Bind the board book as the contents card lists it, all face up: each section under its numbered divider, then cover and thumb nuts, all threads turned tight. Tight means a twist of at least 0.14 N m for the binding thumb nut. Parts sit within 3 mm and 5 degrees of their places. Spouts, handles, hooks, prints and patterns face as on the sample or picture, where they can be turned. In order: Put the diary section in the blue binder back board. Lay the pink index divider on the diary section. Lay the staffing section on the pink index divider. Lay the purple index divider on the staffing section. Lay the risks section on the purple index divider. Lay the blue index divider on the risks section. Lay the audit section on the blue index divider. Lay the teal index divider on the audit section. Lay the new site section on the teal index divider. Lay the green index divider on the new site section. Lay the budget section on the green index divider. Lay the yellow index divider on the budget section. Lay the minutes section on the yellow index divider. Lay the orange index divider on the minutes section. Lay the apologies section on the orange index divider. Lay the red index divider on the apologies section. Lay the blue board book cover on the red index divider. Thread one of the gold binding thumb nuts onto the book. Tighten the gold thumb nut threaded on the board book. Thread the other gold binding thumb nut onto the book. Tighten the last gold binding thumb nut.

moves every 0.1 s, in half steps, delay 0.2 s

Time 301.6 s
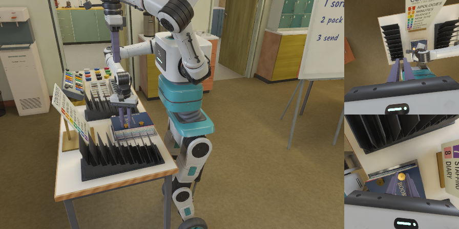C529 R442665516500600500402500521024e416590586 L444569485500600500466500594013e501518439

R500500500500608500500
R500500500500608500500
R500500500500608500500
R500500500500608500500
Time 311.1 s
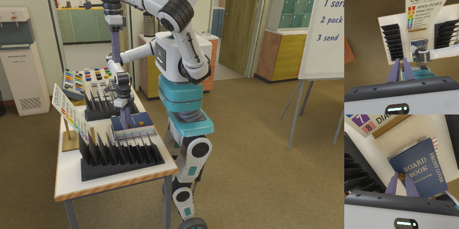C529 R443666516501600500530500596025e418599587 L444569485500600500466500594013e501518439

R502496500
R502484500
R500466500
R500438500
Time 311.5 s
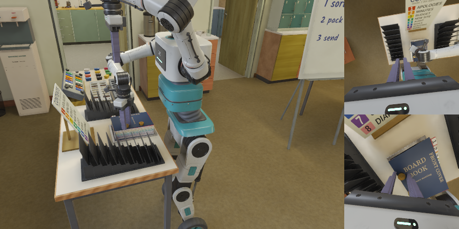C529 R442665516501600500531500595038e418599587 L444569485500600500466500594013e501518439

R500416500
R500416498
R502430500e493454491
R502452500e495460493
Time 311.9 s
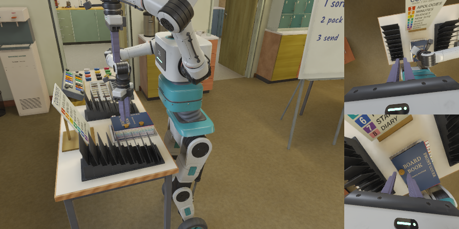C529 R442650516500600500531500595038e417593586 L444569485500600500466500594013e501518439

R500470500e496468498
hold
R500498500
hold
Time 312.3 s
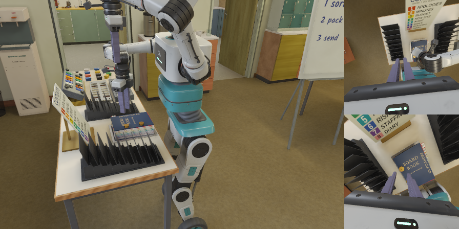C529 R443641516500600500531500595038e416584585 L444569485500600500466500594013e501518439

hold
hold
hold
hold
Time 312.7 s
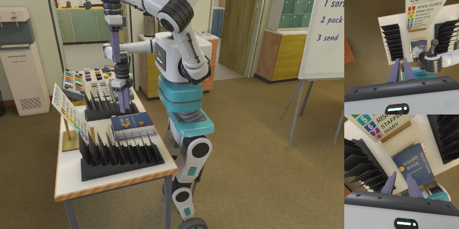C529 R443641516501600500531500595038e415584585 L444569485500600500466500594013e501518439

hold
hold
hold
hold
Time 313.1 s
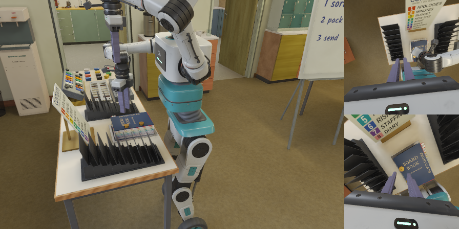C529 R443641516501600500531500595038e415584585 L444569485500600500466500594013e501518439

done
